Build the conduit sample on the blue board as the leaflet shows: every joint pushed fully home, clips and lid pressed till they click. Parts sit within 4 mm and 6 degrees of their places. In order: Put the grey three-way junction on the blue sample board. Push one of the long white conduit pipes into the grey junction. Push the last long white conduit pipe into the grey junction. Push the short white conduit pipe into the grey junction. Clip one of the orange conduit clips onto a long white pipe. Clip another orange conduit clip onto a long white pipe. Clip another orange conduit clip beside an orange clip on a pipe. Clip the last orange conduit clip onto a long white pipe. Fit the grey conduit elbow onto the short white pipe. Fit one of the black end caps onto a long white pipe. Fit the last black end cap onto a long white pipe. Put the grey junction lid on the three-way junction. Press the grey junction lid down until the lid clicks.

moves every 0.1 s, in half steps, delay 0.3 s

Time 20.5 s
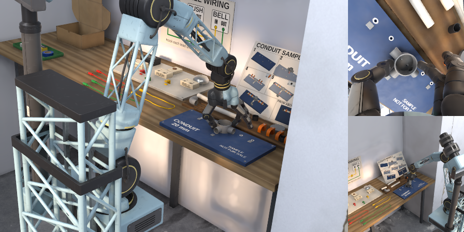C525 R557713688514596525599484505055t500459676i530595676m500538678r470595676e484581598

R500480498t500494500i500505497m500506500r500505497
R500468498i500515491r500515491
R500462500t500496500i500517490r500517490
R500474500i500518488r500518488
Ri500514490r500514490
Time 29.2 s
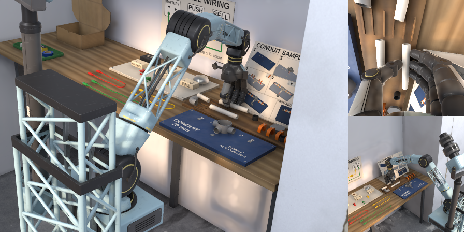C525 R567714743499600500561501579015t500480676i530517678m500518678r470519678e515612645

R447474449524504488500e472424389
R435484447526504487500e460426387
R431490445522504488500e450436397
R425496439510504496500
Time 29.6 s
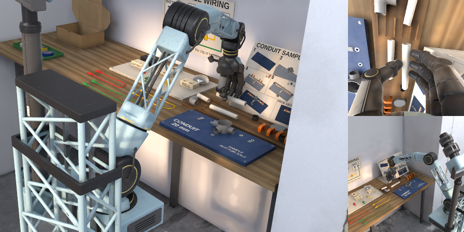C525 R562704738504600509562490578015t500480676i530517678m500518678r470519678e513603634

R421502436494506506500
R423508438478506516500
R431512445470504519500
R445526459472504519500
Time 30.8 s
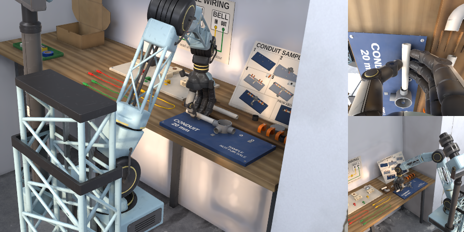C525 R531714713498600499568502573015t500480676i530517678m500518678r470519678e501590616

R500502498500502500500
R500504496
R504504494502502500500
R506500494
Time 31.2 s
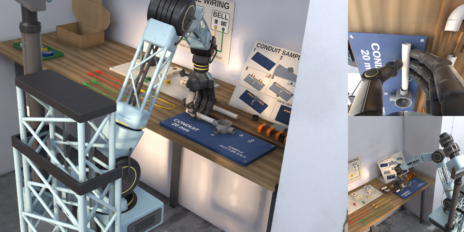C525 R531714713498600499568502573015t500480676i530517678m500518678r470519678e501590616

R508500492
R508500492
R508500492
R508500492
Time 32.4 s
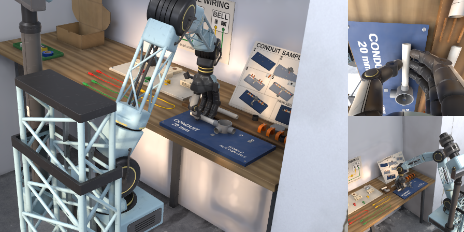C525 R536714709498600500569501573015t500480676i530517678m500518678r470518678e501589613

R500500500
hold
hold
hold
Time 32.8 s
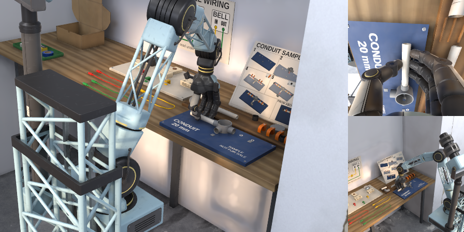C525 R536714709498600500569501573015t500480676i530518678m500518678r470518678e501589613

hold
Rt500508498i500496499r500496499
R502500498t500503499i500498499m500498499r500498499
Rt500499500i500501500m500501500r500501500
hold
R502500498i500501500m500501500r500501500
R502498498t500499500i500501500m500501500r500501500
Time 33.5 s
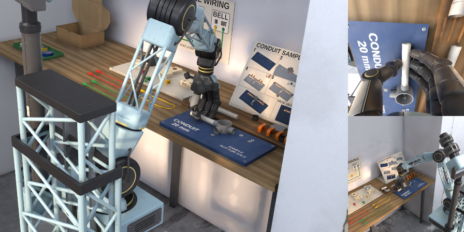C525 R536714709498600500569501573015t500480676i530518678m500518678r470519678e501589613

R500488498t500497500i500503500m500503500r500503500
R500474500t500493500i500506500m500506500r500506500
R498458502i500506500
R498454502t500496500
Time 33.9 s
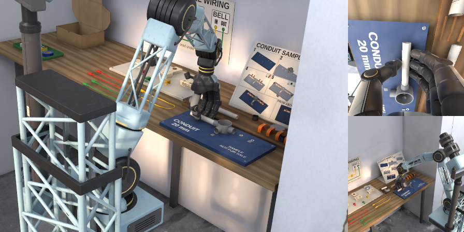C525 R536714708498600500569501572019t500478676i530520678m500520678r470520678e501589613

R498468500
hold
hold
hold
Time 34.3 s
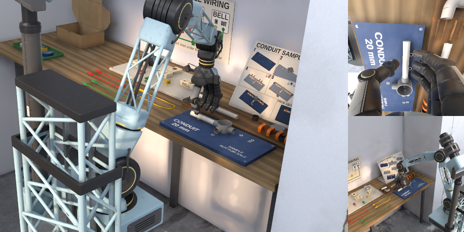C525 R536706709498600501569501573030t500472676i530525678m500525678r470526678e499587611

R526492517510500492500
R551486533520500486500
R565486539520498486500
R569490543514498490500
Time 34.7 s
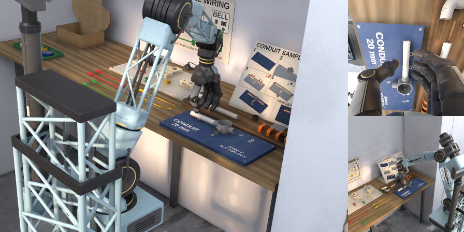C525 R536705709498600500569501573031t500472676i530526678m500526678r470526678e498587610

R571498547500498498500
R569504545486498508500
R559516541482498510500
R543520531484500508500
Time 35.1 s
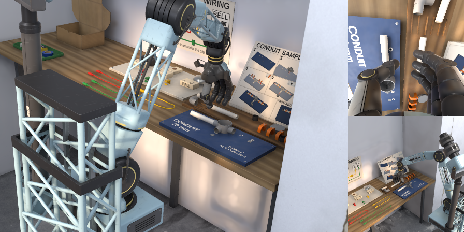C525 R548703717506599512568487572031t500472676i530526678m500526678r470526678e501588611

R522514516490500504500
R508506506496500502500
hold
hold
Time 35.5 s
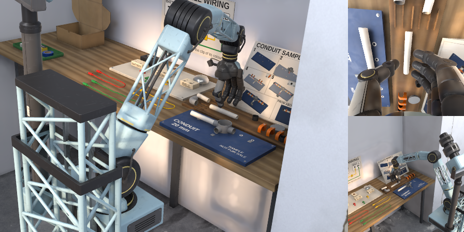C525 R561706726500600501567500574031t500472676i530526678m500526678r470526678e514598624

R500516500
R500532500
R500540500
R500536500
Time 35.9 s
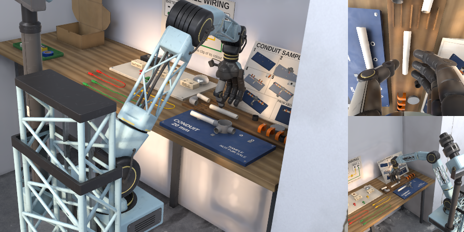C525 R561706726499600500567501574031t500472676i530526678m500526678r470526678e515600626

R500528500502500498500
R500520500
R500508500
hold
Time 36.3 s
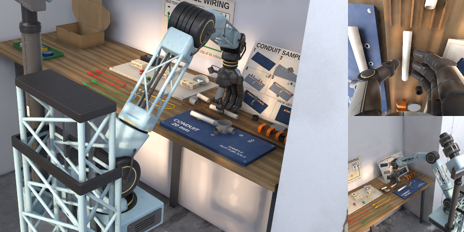C525 R561714726499600500567501574031t500472676i530526678m500526678r470526678e517602627

hold
Rt500504500i500496500m500497500r500497500
R500502500500500500500t500505500i500495500m500496500r500495500
Rt500506500i500495500m500496500
Rt500506500i500495500m500496500r500495500
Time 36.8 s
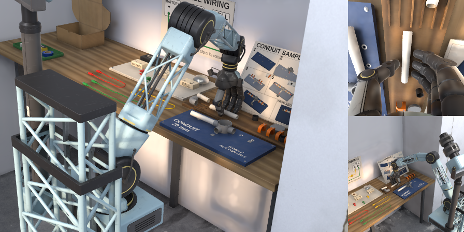C525 R561716726500600500567500574031t500472676i530526678m500526678r470526678e517602628

Rt500506500i500495500m500496500r500495500
Rt500506500i500495500m500496500r500495500
Rt500503500i500494500m500496500r500495500
Rt500501499i500500499m500496500r500500499
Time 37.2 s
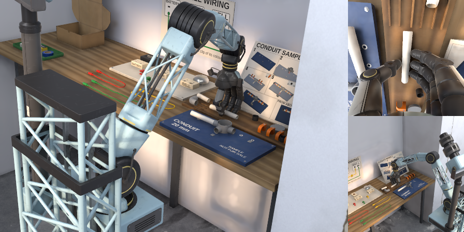C525 R561716726500600500567500574021t500477676i530520678m500521678r470520678e517602628

Ri500500499m500499500r500501499
Rt500507498i500497499r500497499
Rt500511497i500494499m500497499r500494499
Rt500513495i500492498m500495498r500493498
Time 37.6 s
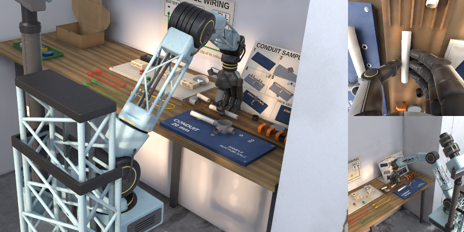C525 R561716726500600500567500574016t500478676i530517678m500517678r470518678e517602628

Rt500512496r500493498
hold
Rm500495498
hold
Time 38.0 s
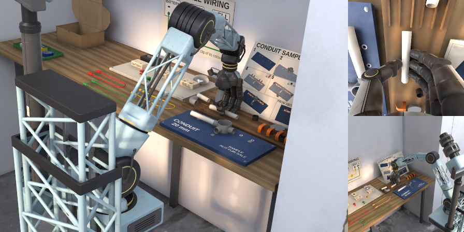C525 R561716726500600500567500574015t500480676i530517679m500518678r470518678e517602628

hold
R500494500
R500484500
R500460500e498492488
R502444494502500498500
R509446468510500492500
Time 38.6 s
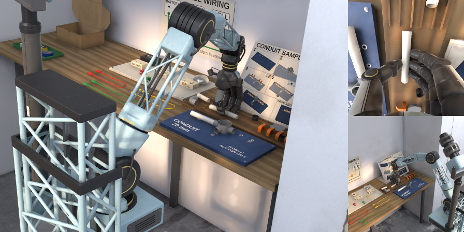C525 R561716726500600500567500574015t500480676i530517678m500517678r470517678e517602628

R515460438516500484500
R524470416522500478500
R526482410526500477500
R528488407526500477500
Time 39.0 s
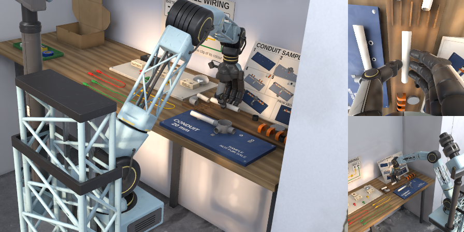C525 R562706724502600503567496574014t500480676i530517678m500517678r470517678e514597622

R528490405524500478500
R530494405
R532500405498500502500
R534506409484500516500
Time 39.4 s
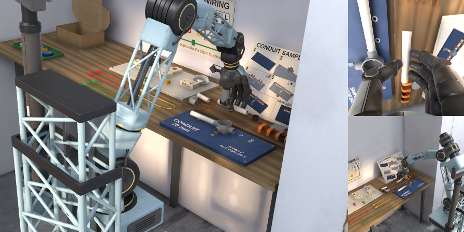C525 R568702706518596521565472571014t500480676i530517678m500517678r470517678e499585602

R534510415474500523500
R534510417471500525500
R532514421471500525500
R525524434476500522500
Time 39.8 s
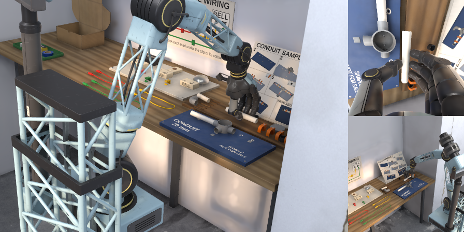C525 R573701689521595525564467570014t500480676i530517678m500517678r470517678e493582593

R519538454482500516500
R510546476490500508500
R502544492t500511496r500492497
R500528500
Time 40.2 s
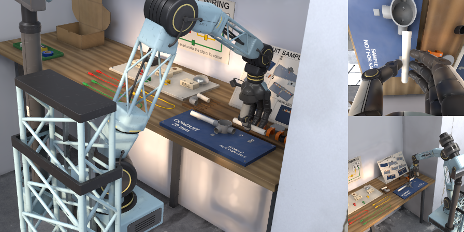C525 R580704670503600505567494574014t500480676i530517678m500517678r470517678e502585594

R500510502
R500500500
hold
hold
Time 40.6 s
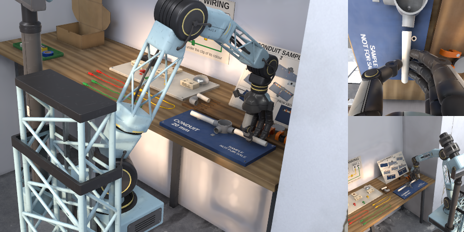C525 R582713666499600501567500574014t500480676i530517678m500517678r470517678e508587596

R500502500
R500504500500502500500
R500506500
R498506502500502500500
R496504504
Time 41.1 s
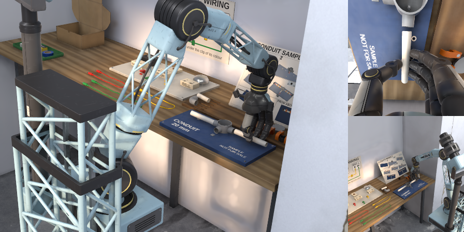C525 R582713667500600501567500574014t500480676i530517678m500517678r470517678e508587596

R494500506
R494500506
R492500508
R492500508
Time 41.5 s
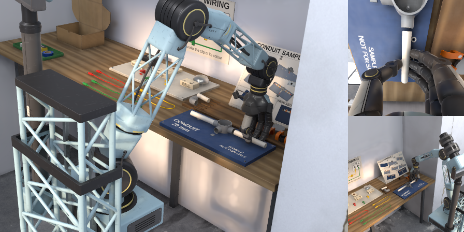C525 R581714667500600501568500573014t500480676i530517678m500517678r470517678e508587596

R492500508
R494500506
R492500506
R492500508
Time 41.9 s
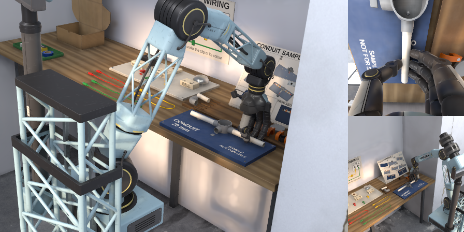C525 R580714668500600501568500573014t500480676i530517678m500517678r470517678e508587597

R492500508
R494500506
R492500506
R492500508
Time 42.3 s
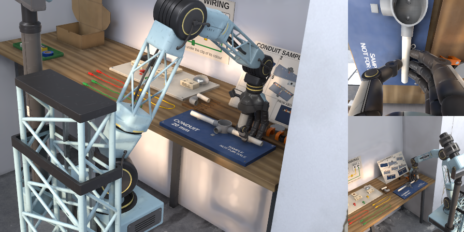C525 R578714670500600501568500573014t500480676i530517678m500517678r470517678e507587597

R492500508
hold
hold
R500500500
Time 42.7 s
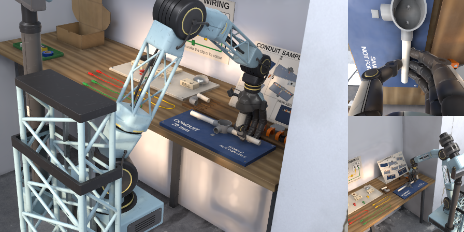C525 R576714671500600501568500573014t500480676i530517678m500517678r470517678e507587598

hold
hold
hold
hold
hold
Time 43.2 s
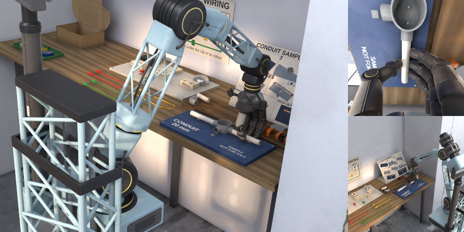C525 R576714671500600501568500573014t500480676i530517678m500517678r470517678e507587598

R498500502t500505498i500497499m500498499r500496498
Rt500499500i500499500m500499500r500499500
Ri500501500m500501500r500501500
hold
R498500502t500500499i500501500m500502500r500501500
R498498502t500499500i500502500r500502500
R498488500t500495500i500505500m500505500r500506500
R500474500t500493500i500508499m500507500r500507500
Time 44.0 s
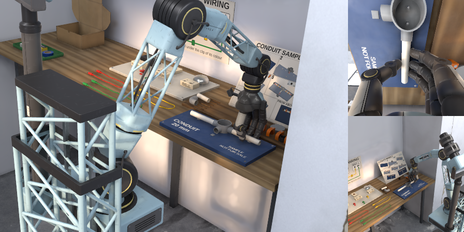C525 R576714671500600501568500573018t500478676i530518679m500518678r470518678e507587598

R502460498t500495500
R502454498
R500468500i500501500
hold
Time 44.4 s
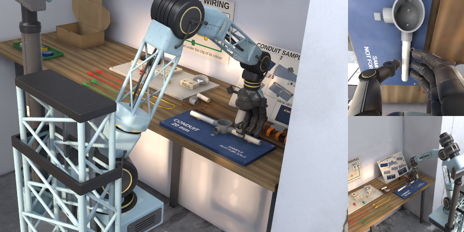C525 R576711672500600501568500573028t500473676i530524678m500524678r470524678e506586597

hold
hold
Ri500501500r500501500
Rt500491503i500513503m500509503r500514503
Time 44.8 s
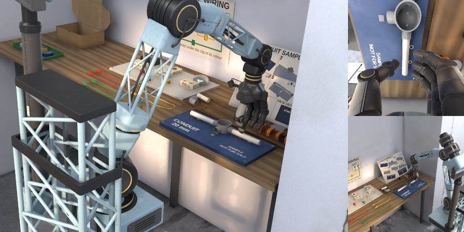C525 R576706672500600501568500573031t500472676i530526678m500526678r470526678e503585596

Rt500470507i500545504m500530506r500539506
Rt500449503i500577491m500548503r500570495
Rt500447497i500579477m500548498r500572482
Rt500462493m500536494
Rt500480494i500521487r500523487
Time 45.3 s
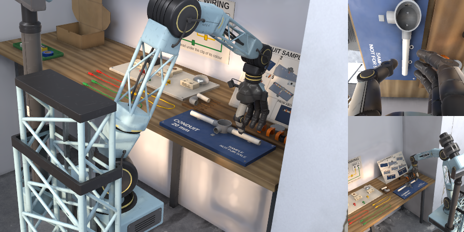C525 R576706671500600501568500573041t500467678i530534680m500532680r470534680e503585596

Rt500491496i500509493r500514490
Rt500495498r500510493
R500500502500498500500t500499499m500499499r500509493
R494498514502486498500t500504500m500495500
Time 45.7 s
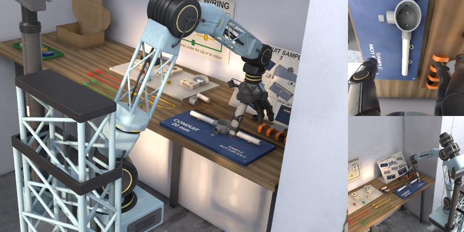C525 R576706671500600501568500573150t500413678i530619662m500586680r470610667e503585596

R487496528506472494500t500508500m500492500
R485494534508464492500t500510500m500491500
R485494534508462492500t500510500m500490500
R485496534508462490500t500509500m500490500
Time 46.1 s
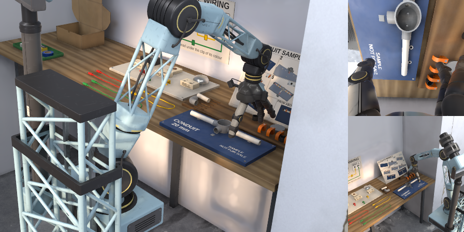C525 R576705673500600501565499576152t500410676i530624658m500588678r470624658e503585596

R483496536506464490500t500507500m500490500
R483496536506464490500t500506500m500490500
R485496536506464490500t500506500m500489500
R485496534506464488500t500507500m500489500
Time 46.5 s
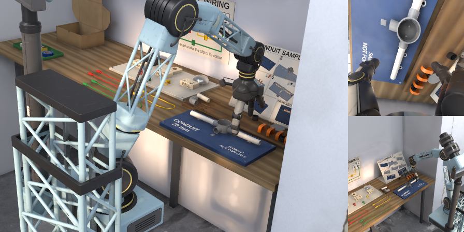C525 R573704680505600508542491590130t500422676i530624657m500575678r470625657e501584596

R485496534506464488500t500508499m500489500
R485496534504464488500t500508499m500489500
R485494536504464486500t500508500m500489500
R485494536504464486500t500508500m500489500
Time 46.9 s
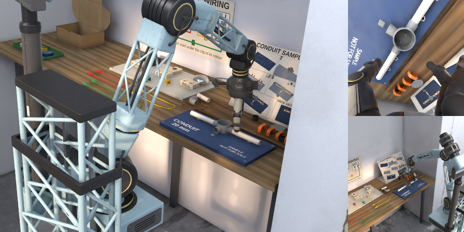C525 R570703688510599514516485598109t500429677i530624657m500561678r470625657e499584595

R485496536504464486500t500509500m500489500
R485496534504464486500t500510500m500488500
R483496534502464484500t500509500m500488500
R483496534502466484500t500509500m500488500
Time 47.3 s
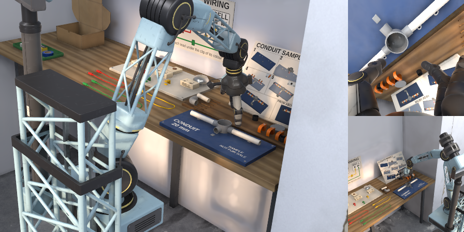C525 R566703695514597520487481597087t500438676i530624657m500548678r470625657e498583595

R485496536502466484500t500510500m500488500
R485496536502466484500t500511500m500494500
R485496536500466482500t500512500m500494500
R485496536498466484500t500512500m500495500
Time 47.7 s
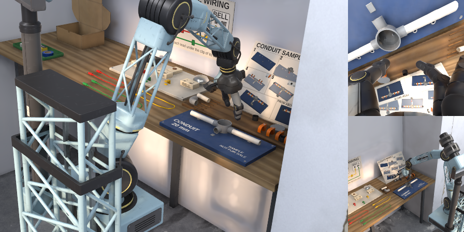C525 R563702703519595527460483590062t500449676i530624657m500534678r470625657e497583596

R485498538494464486500t500512500e518506506
R487500538490464488500t500512500
R487502538488464490500t500502499m500497499
R485502538486466492500t500504498i500498501m500492497r500496503
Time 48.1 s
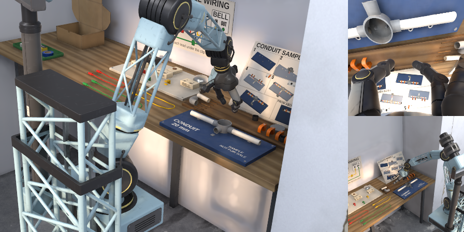C525 R560701711522592532437489577041t500461676i530624657m500525678r470625657e497583597

R485502538486466494500t500503500i500500499m500501500r500500499
R485502538484466496500t500503500i500501499m500499500r500501499
R487502536484466498500t500505499i500497502m500495498r500498502
R485504538484466498500t500501500i500501499m500503500r500501499
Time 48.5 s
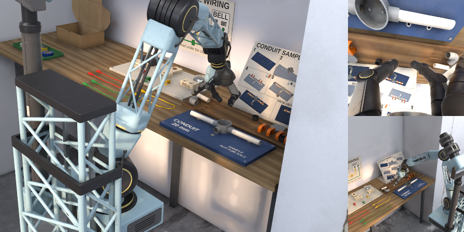C525 R557701718521593530418500558028t500470676i530623658m500520677r470624658e503586601

R487504538484464498500i500501499m500503501
R487504538486464498500t500501501i500503498m500505502
R487502538486464500500
R487504538486464500500
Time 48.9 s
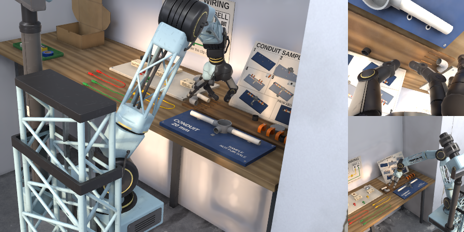C525 R554702726517596524407508535021t500474675i530622659m500518676r470622659e511591607

R485504540486464500500m500501500
R485504538488466500500
R487502538488466502500
R485502538488464502500
